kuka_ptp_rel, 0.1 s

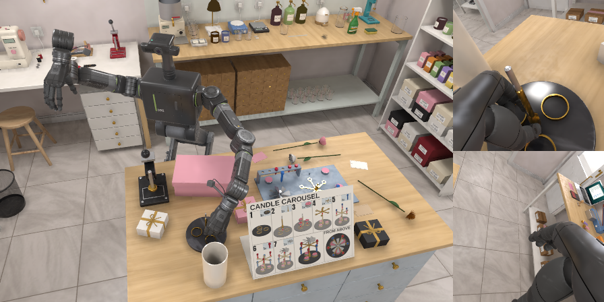R joints 132 38 -71 73 -95 109 -146, 481 -248 454, 0 0 -100, 100 0 0, 96, tips 15 -12 123, 21 106 124, 4 106 125, -13 107 122, -28 104 102. L joints 80 42 -63 43 98 -61 -9, 672 359 40, -5 -37 -93, -99 14 0, 4, tips 15 -32 124, 16 -58 126, 7 -45 63, -10 -42 56, -22 -41 51. Torso joints 271. Base. Camera 1431 575 1186, -73 -14 -67, -21 98 2

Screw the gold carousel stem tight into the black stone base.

L: PTP_REL {A1 -0.08, A2 0.28, A3 -0.10, A4 0.55, A5 -0.22, A6 0.26, A7 0.74}
L: GRIP(5.4)
L: SET_thumb({thumb_x 0.4, thumb_y 1.3, thumb_z 0.0})
L: SET_index({index_x -0.1, index_y -1.0, index_z -0.2})
